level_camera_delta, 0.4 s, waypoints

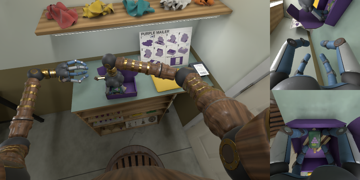R -137 750 488, 1 100 1, 61 -1 79, 75, tips 0 -48 178, 47 1 177, 2 47 178, -48 -1 178. L -359 655 585, 86 31 41, 24 46 -85, 58, tips 0 39 179, 39 0 179, 0 -38 179, -39 0 179. Base. Head -7 57. Camera 1643, 0 84 54, 100 0 0

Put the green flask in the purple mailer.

R502461500500499500501t500501500i501499501m499500500r499500500 L500500500500500500501t500500500i500500500m500500500r500500500 B500500500
